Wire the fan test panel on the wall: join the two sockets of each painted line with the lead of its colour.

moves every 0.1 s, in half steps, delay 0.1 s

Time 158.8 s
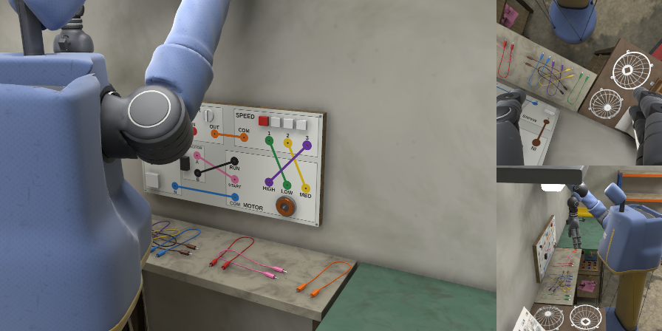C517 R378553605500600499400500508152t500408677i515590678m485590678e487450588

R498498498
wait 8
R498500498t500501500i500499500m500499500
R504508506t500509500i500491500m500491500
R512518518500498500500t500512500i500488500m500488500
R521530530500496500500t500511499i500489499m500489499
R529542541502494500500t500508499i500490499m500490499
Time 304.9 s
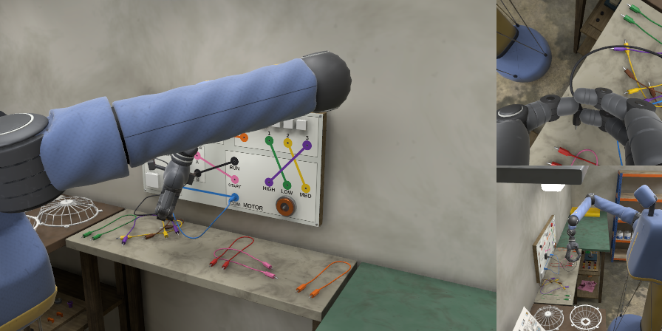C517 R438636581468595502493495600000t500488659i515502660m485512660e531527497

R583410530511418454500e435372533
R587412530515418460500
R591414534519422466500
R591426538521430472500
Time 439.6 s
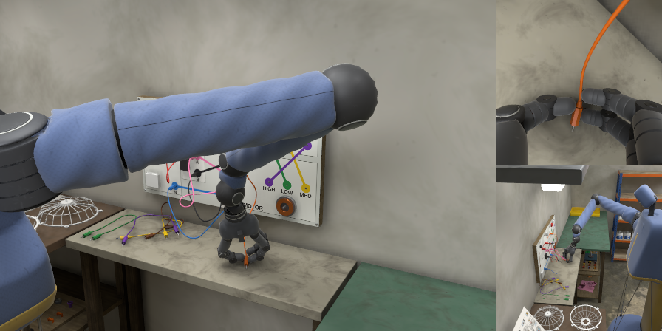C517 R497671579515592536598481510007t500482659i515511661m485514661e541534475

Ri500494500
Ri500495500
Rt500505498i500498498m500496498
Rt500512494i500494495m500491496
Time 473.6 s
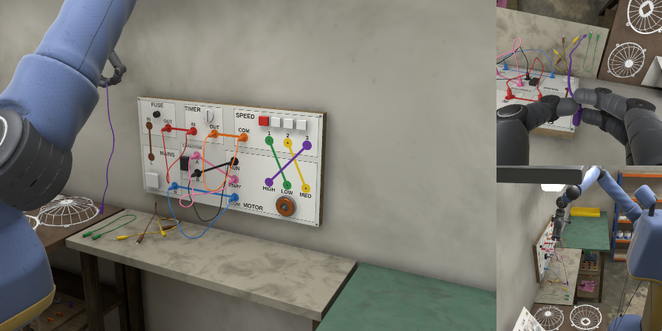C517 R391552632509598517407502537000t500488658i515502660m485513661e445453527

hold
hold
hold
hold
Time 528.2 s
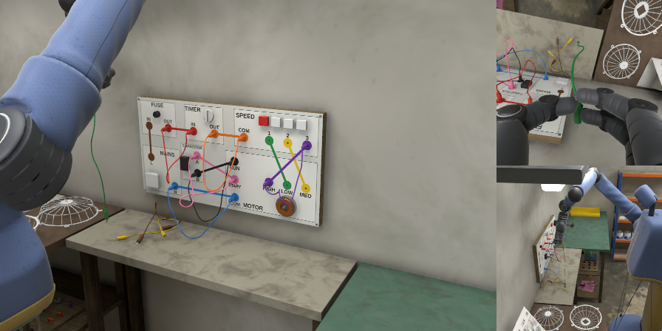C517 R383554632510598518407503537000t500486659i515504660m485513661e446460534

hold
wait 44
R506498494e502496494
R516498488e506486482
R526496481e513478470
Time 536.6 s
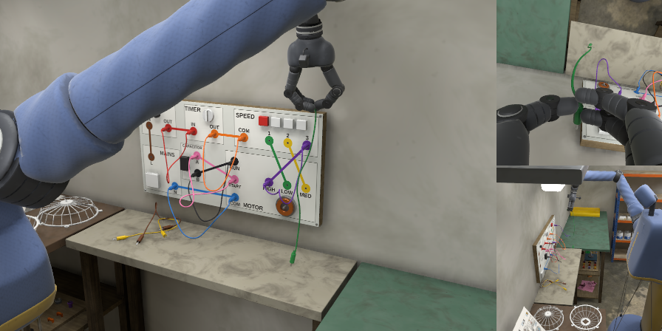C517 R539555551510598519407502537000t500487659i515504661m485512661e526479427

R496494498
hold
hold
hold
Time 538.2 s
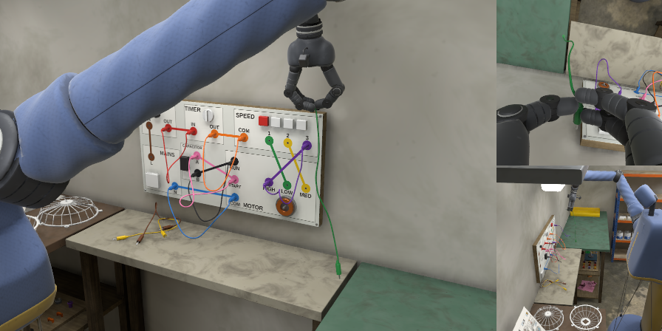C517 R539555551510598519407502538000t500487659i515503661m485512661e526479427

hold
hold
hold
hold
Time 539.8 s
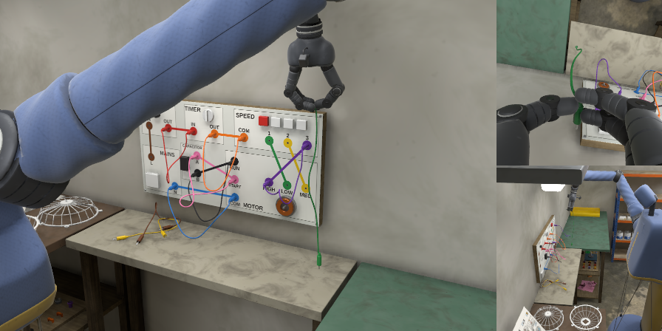C517 R539555551510598519407502538000t500487659i515503661m485512661e526479427

hold
hold
hold
hold
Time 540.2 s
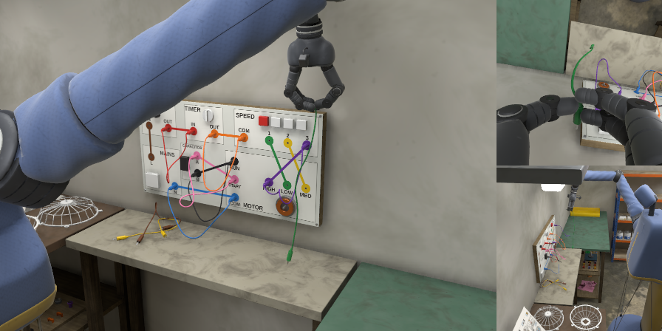C517 R539555551510598519407502538000t500487659i515503661m485512661e526479427

hold
hold
hold
hold
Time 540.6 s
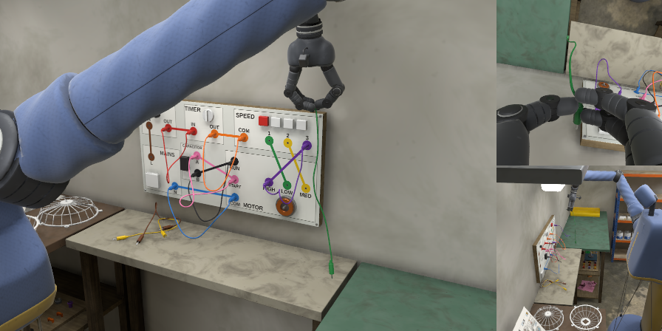C517 R539555551510598519407502538000t500487659i515503661m485512661e526479427

hold
hold
hold
hold
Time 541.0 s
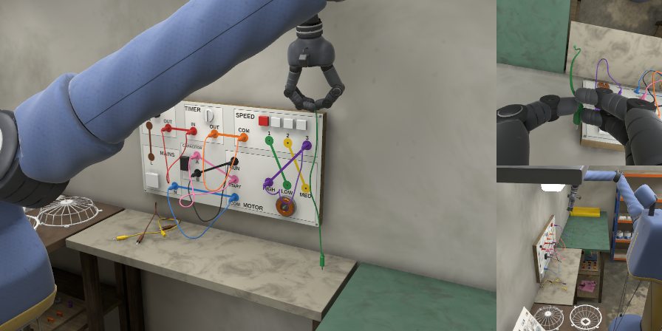C517 R539555551510598519407502538000t500487659i515503661m485512661e526479427

hold
hold
hold
hold
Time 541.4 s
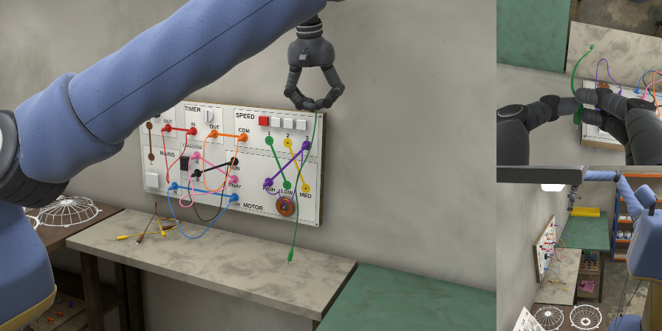C517 R539555551510598519407502538000t500487659i515503661m485512661e526479427

hold
hold
hold
hold
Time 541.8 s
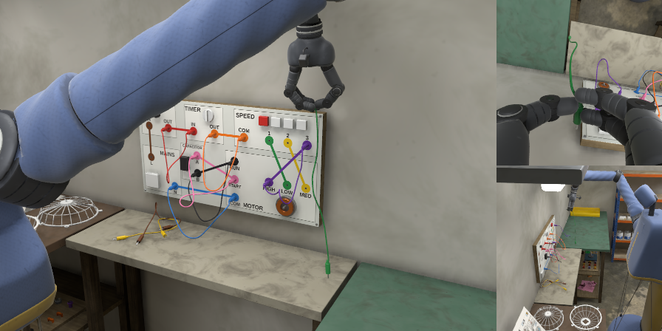C517 R539555551510598519407502538000t500487659i515503661m485512661e526479427

hold
hold
hold
hold
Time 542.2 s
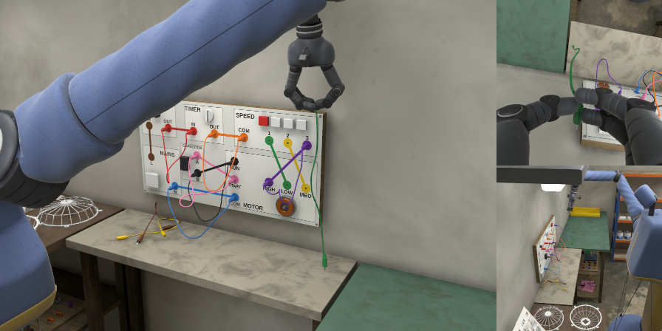C517 R539555551510598519407502538000t500487659i515503661m485512661e526479427

hold
hold
hold
hold
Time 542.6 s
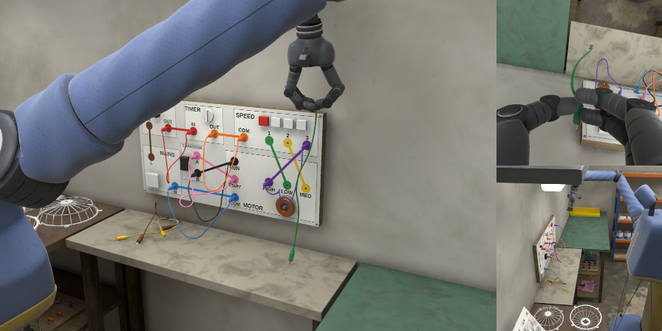C517 R539555551510598519407502538000t500487659i515503661m485512661e526479427

hold
hold
hold
hold
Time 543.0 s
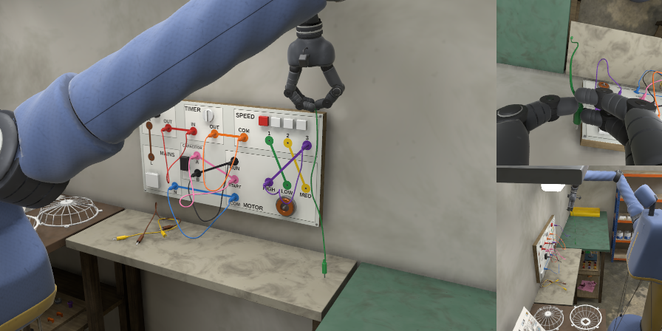C517 R539555551510598519407502538000t500487659i515503661m485512661e526479427

hold
hold
hold
hold
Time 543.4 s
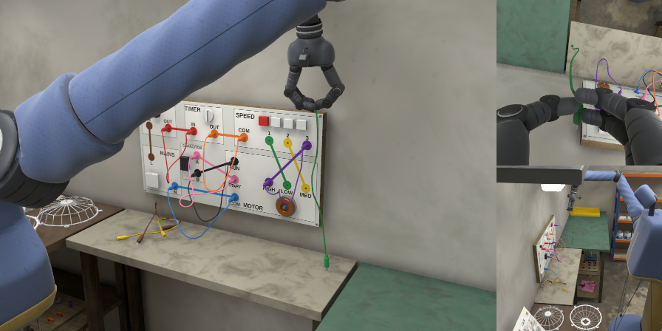C517 R539555551510598519407502538000t500487659i515503661m485512661e526479427

hold
hold
hold
hold
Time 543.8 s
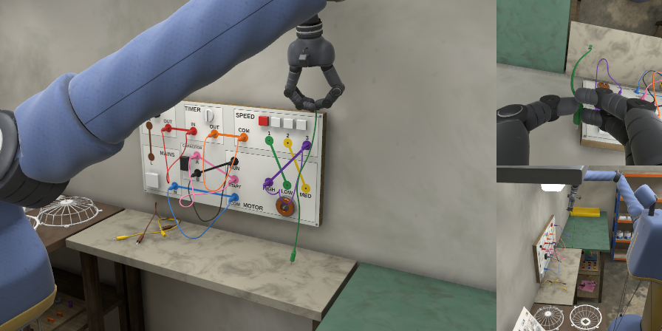C517 R539555551510598519407502538000t500487659i515503661m485512661e526479427

hold
hold
hold
hold
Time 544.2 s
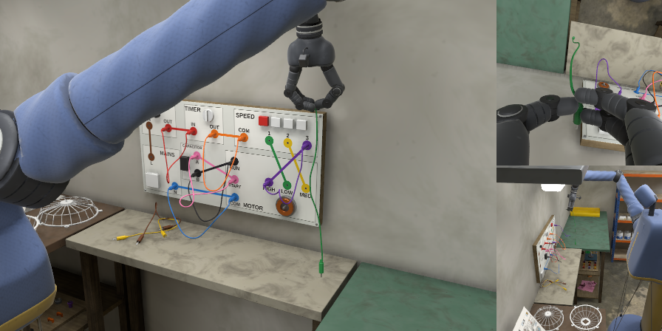C517 R539555551510598519407502538000t500487659i515503661m485512661e526479427

hold
hold
hold
hold
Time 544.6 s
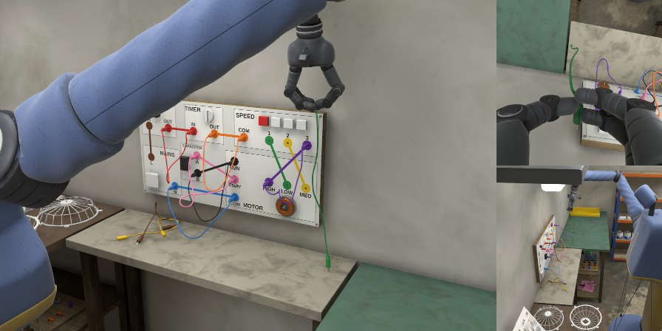C517 R539555551510598519407502538000t500487659i515503661m485512661e526479427

hold
hold
hold
hold
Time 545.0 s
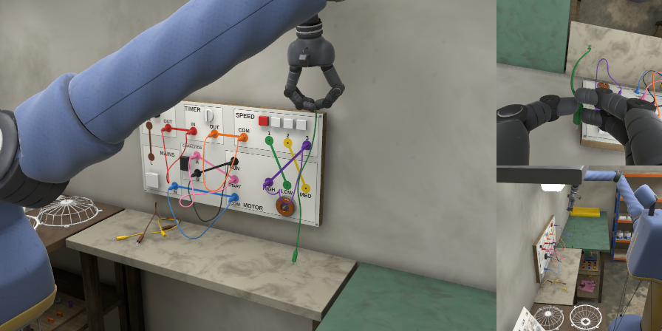C517 R539555551510598519407502538000t500487659i515503661m485512661e526479427

hold
hold
hold
hold
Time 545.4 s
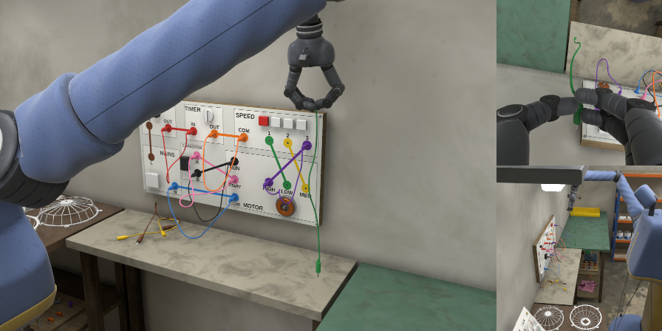C517 R539555551510598519407502538000t500487659i515503661m485512661e526479427

hold
hold
hold
hold
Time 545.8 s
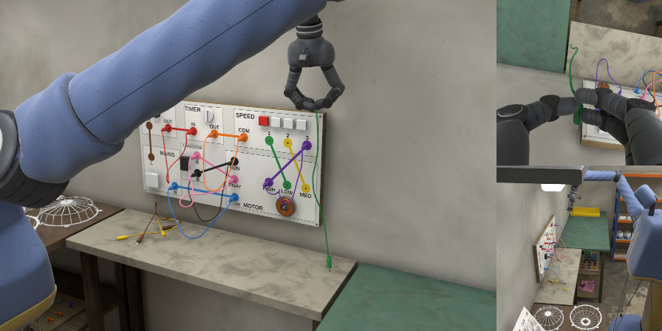C517 R539555551510598519407502538000t500487659i515503661m485512661e526479427

hold
hold
hold
hold
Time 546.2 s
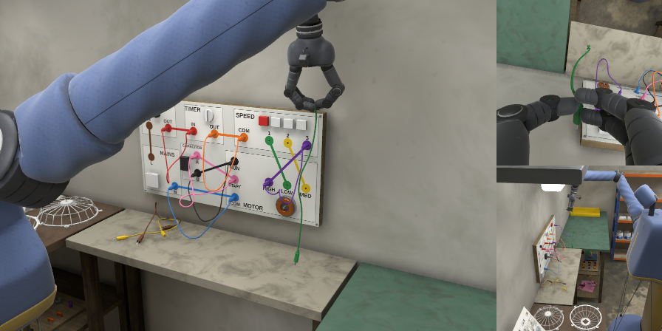C517 R539555551510598519407502538000t500487659i515503661m485512661e526479427

hold
hold
hold
hold
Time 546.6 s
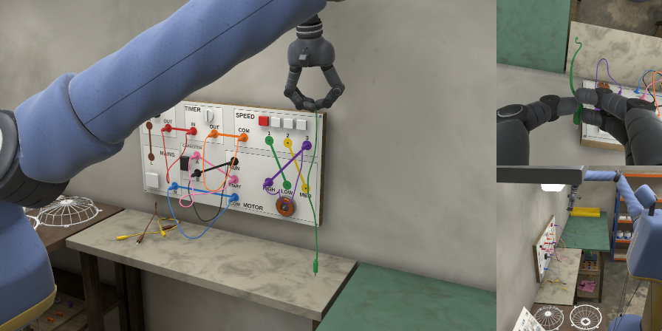C517 R539555551510598519407502538000t500487659i515503661m485512661e526479427

hold
hold
hold
hold
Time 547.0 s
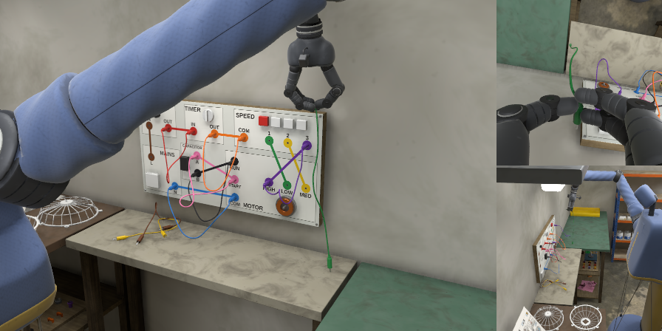C517 R539555551510598519407502538000t500487659i515503661m485512661e526479427

hold
hold
hold
hold
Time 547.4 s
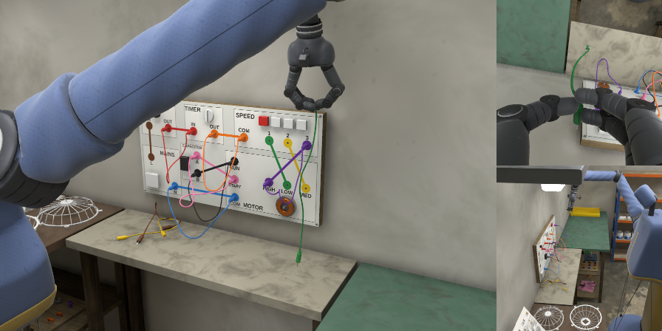C517 R539555551510598519407502538000t500487659i515503661m485512661e526479427

hold
hold
hold
hold
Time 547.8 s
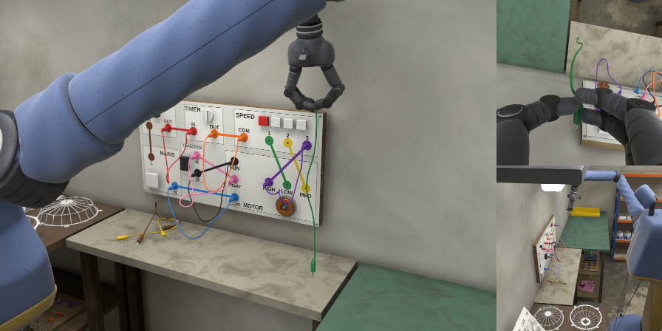C517 R539555551510598519407502538000t500487659i515503661m485512661e526479427

hold
hold
hold
hold
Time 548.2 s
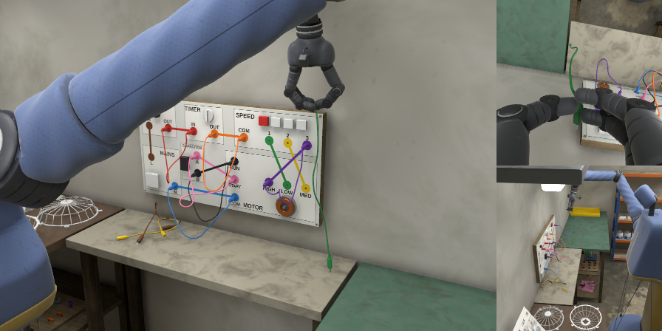C517 R539555551510598519407502538000t500487659i515503661m485512661e526479427

hold
hold
hold
hold
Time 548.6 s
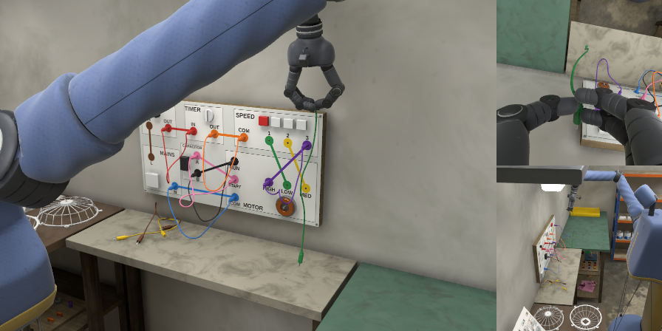C517 R539555551510598519407502538000t500487659i515503661m485512661e526479427

hold
hold
hold
hold
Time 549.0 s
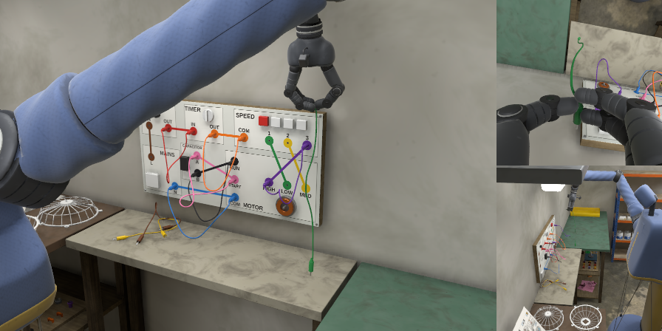C517 R539555551510598519407502538000t500487659i515503661m485512661e526479427

hold
hold
hold
hold
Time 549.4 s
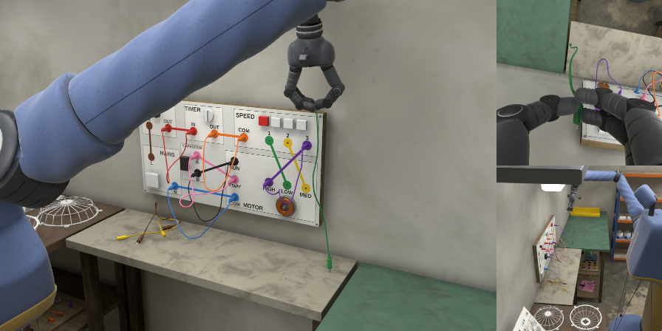C517 R539555551510598519407502538000t500487659i515503661m485512661e526479427

hold
hold
hold
hold
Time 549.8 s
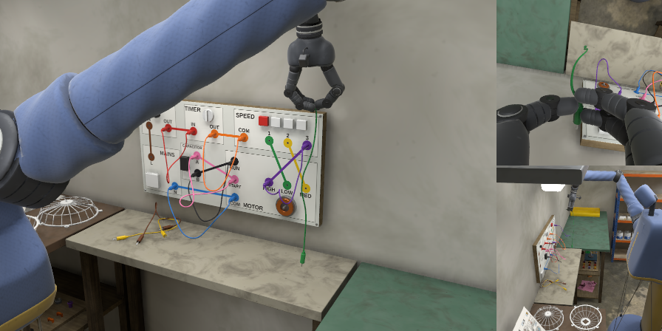C517 R539555551510598519407502538000t500487659i515503661m485512661e526479427

hold
hold
hold
hold
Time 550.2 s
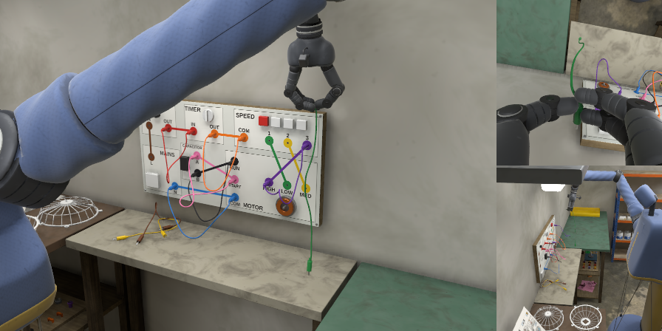C517 R539555551510598519407502538000t500487659i515503661m485512661e526479427

hold
hold
hold
hold
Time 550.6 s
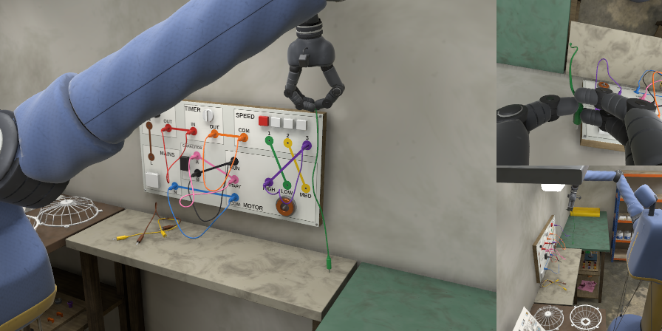C517 R539555551510598519407502538000t500487659i515503661m485512661e526479427

hold
hold
hold
hold
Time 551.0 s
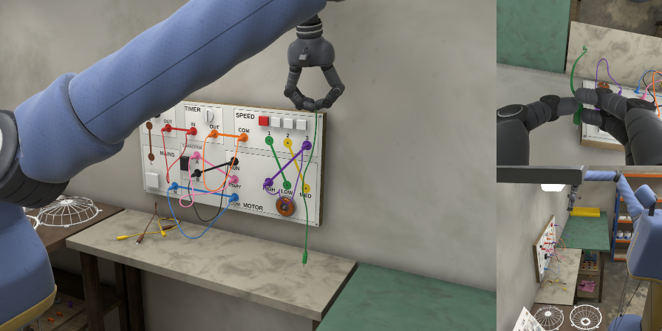C517 R539555551510598519407502538000t500487659i515503661m485512661e526479427

hold
hold
hold
hold
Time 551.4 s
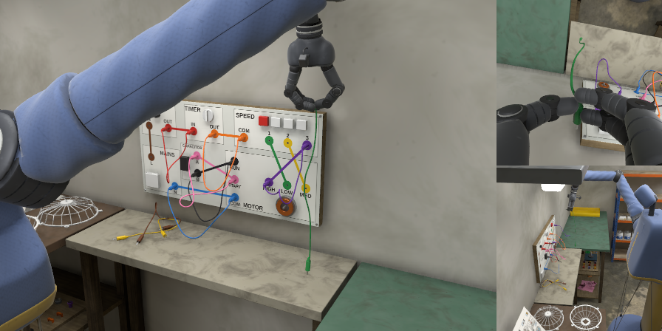C517 R539555551510598519407502538000t500487659i515503661m485512661e526479427

hold
hold
hold
hold
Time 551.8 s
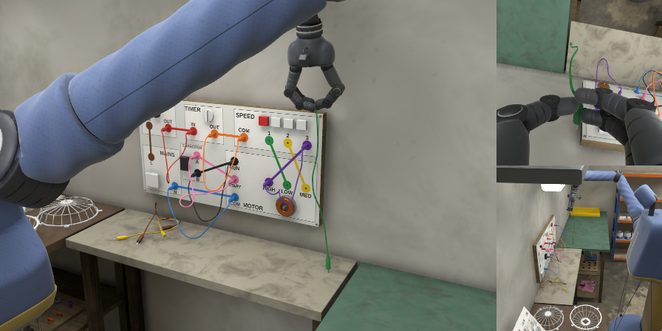C517 R539555551510598519407502538000t500487659i515503661m485512661e526479427

hold
hold
hold
hold
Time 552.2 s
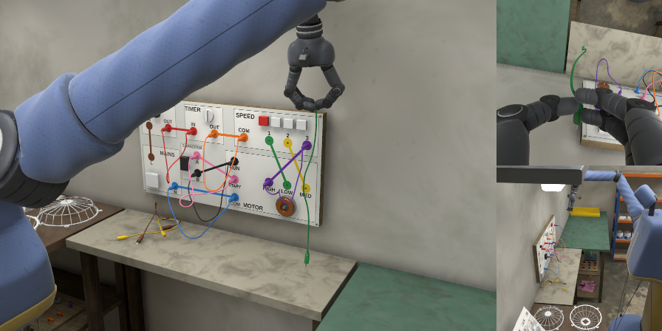C517 R539555551510598519407502538000t500487659i515503661m485512661e526479427

hold
hold
hold
hold
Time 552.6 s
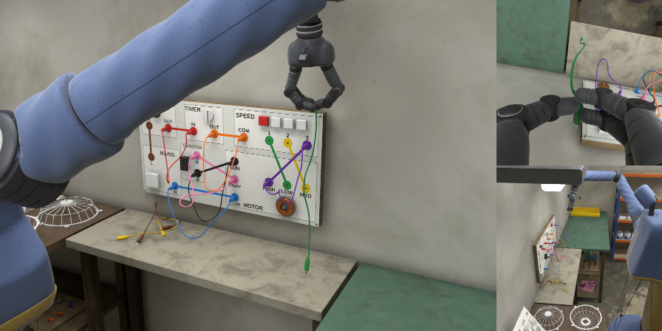C517 R539555551510598519407502538000t500487659i515503661m485512661e526479427

hold
hold
hold
hold
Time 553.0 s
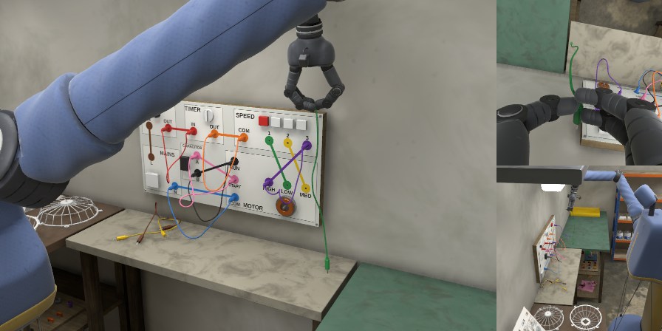C517 R539555551510598519407502538000t500487659i515503661m485512661e526479427

hold
hold
hold
hold
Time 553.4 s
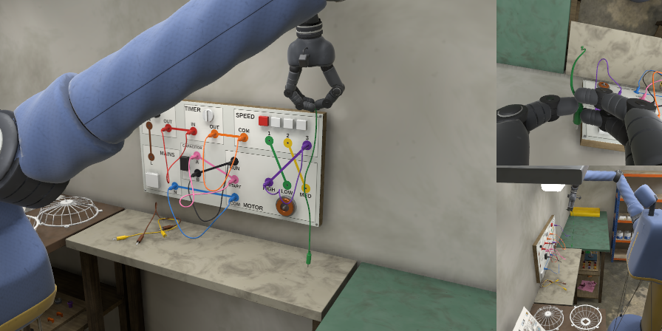C517 R539555551510598519407502538000t500487659i515503661m485512661e526479427

hold
hold
hold
hold
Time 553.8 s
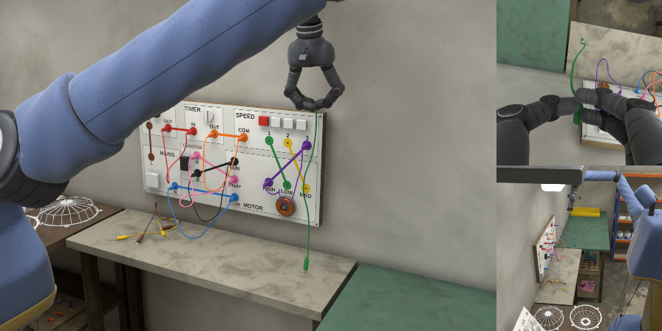C517 R539555551510598519407502538000t500487659i515503661m485512661e526479427

hold
hold
hold
hold
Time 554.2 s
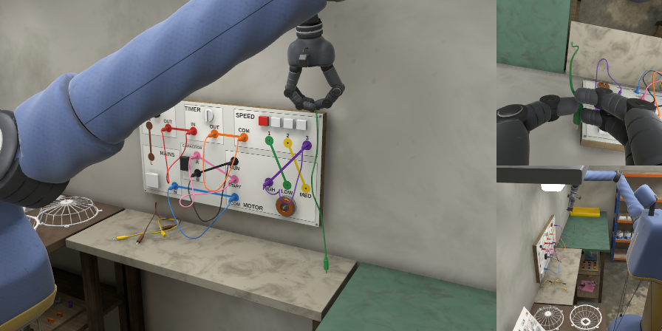C517 R539555551510598519407502538000t500487659i515503661m485512661e526479427

hold
hold
hold
hold
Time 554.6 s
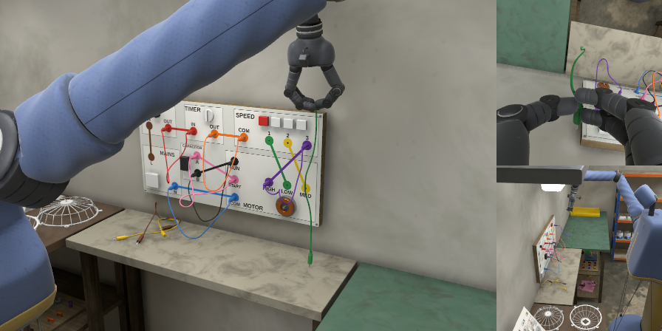C517 R539555551510598519407502538000t500487659i515503661m485512661e526479427

hold
hold
hold
hold
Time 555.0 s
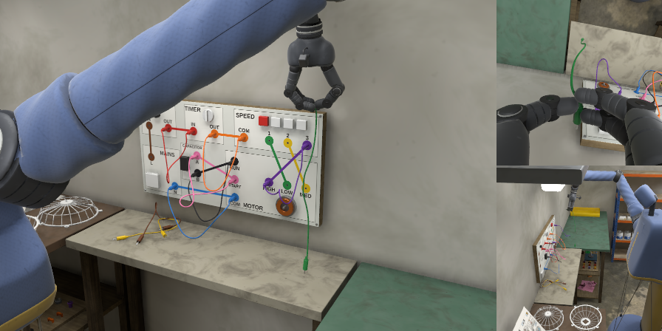C517 R539555551510598519407502538000t500487659i515503661m485512661e526479427

hold
hold
hold
hold
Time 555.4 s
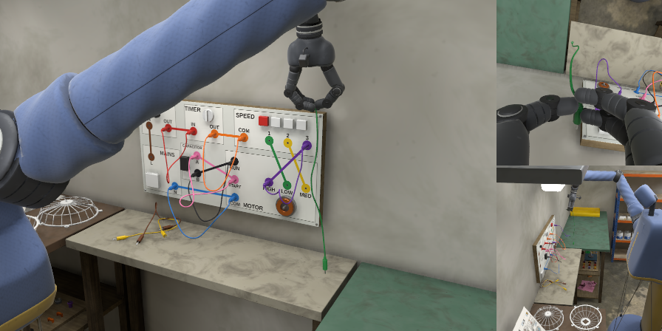C517 R539555551510598519407502538000t500487659i515503661m485512661e526479427

hold
hold
hold
hold
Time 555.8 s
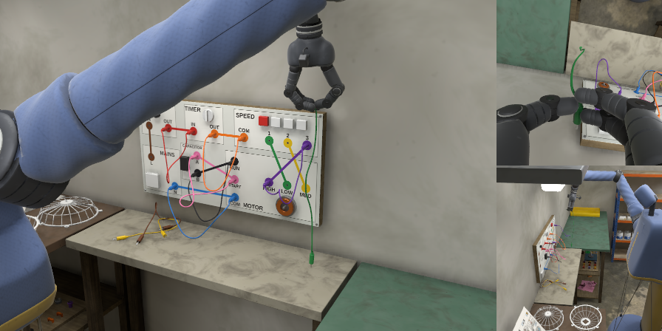C517 R539555551510598519407502537000t500487659i515503661m485512661e526479427

hold
hold
hold
hold
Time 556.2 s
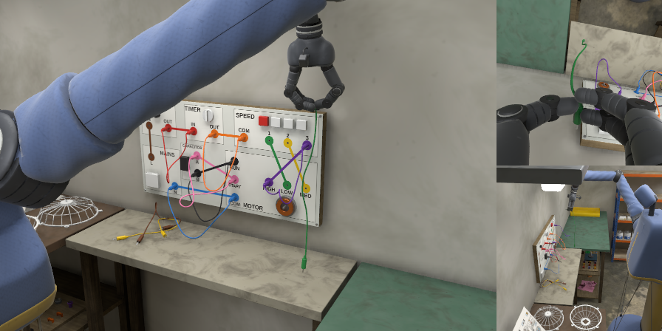C517 R539555551510598519407502537000t500487659i515503661m485512661e526479427

hold
hold
hold
hold
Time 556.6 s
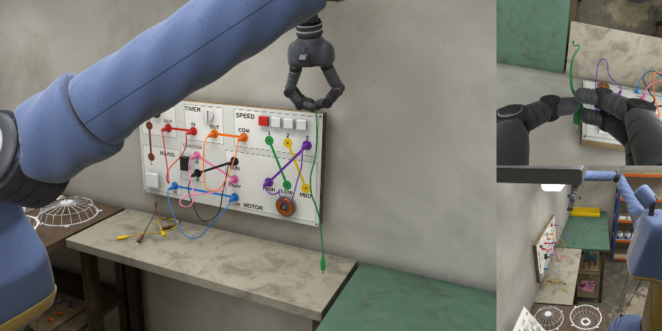C517 R539555551510598519407502537000t500487659i515503661m485512661e526479427

hold
hold
hold
hold
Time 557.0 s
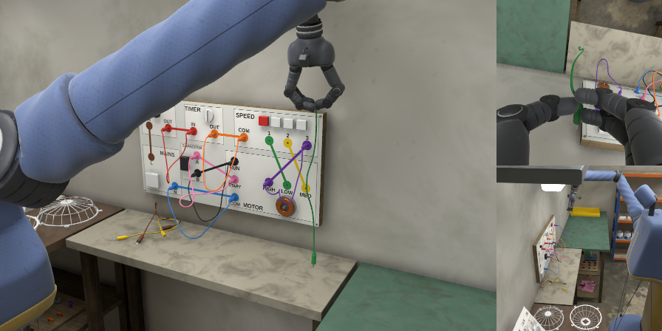C517 R539555551510598519407502538000t500487659i515503661m485512661e526479427

hold
hold
hold
hold
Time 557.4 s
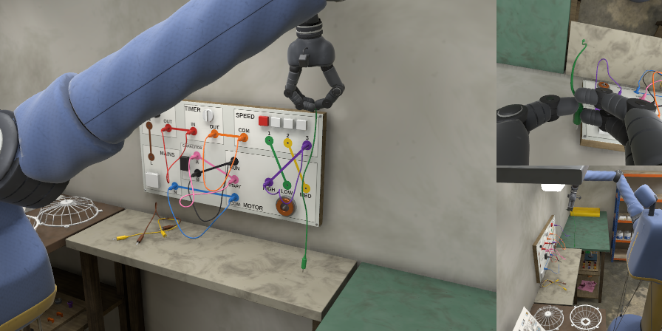C517 R539555551510598519407502538000t500487659i515503661m485512661e526479427

hold
hold
hold
hold
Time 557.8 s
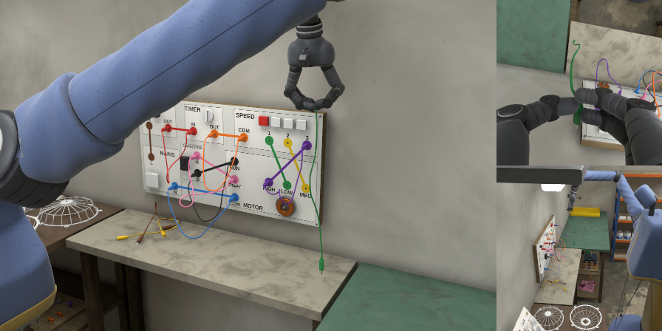C517 R539555551510598519407502538000t500487659i515503661m485512661e526479427

hold
hold
hold
hold
